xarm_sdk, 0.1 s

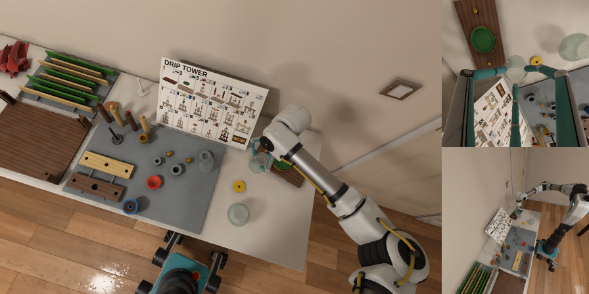R 589 -76 165, -1 0 -100, -73 68 1, 46, tips 0 -29 199, 26 15 199, -26 15 199. Base. Camera 219 24 1001, 38 7 -92, 41 -91 10
arm.set_servo_cartesian([589.0, -75.8, 164.8, 179.3, -0.4, -132.8])
arm.set_gripper_position(224)
arm.move_thumb(0.0, -28.6, 198.8)
arm.move_index(26.3, 14.7, 199.0)
arm.move_middle(-25.6, 14.9, 199.1)
base.move(0.0, 0.0, 0.0)

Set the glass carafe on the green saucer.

arm.set_servo_cartesian([638.5, -129.2, 146.4, 179.7, -0.2, -136.7])
arm.set_gripper_position(152)
arm.move_thumb(0.0, -17.1, 195.7)
arm.move_index(8.9, 5.4, 193.7)
arm.move_middle(-8.0, 6.5, 194.1)
